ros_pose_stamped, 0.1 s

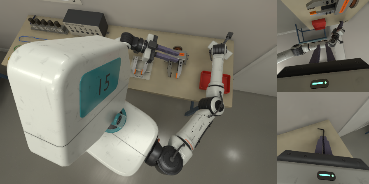R 805 -261 33, 67 -14 -73, -20 -98 0, 5. L 485 -57 230, 36 -88 -33, 93 36 6, 23. Base. Camera 95 -132 846, 21 21 -95, 54 -84 -7
right_pose: {position: {x: 0.8051, y: -0.2612, z: 0.0328}, orientation: {x: 0.925, y: -0.095, z: 0.366, w: 0.039}}
right_gripper: {position: 0.0046}
left_pose: {position: {x: 0.4853, y: -0.0574, z: 0.2303}, orientation: {x: 0.473, y: 0.662, z: -0.309, w: 0.492}}
left_gripper: {position: 0.0229}
base: {forward: 0.0000, left: 0.0000, turn_left: 0.000}

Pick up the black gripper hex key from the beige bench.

right_pose: {position: {x: 0.8047, y: -0.2608, z: 0.0762}, orientation: {x: 0.925, y: -0.095, z: 0.366, w: 0.039}}
right_gripper: {position: 0.0000}
left_pose: {position: {x: 0.4847, y: -0.0574, z: 0.2309}, orientation: {x: 0.474, y: 0.662, z: -0.309, w: 0.492}}
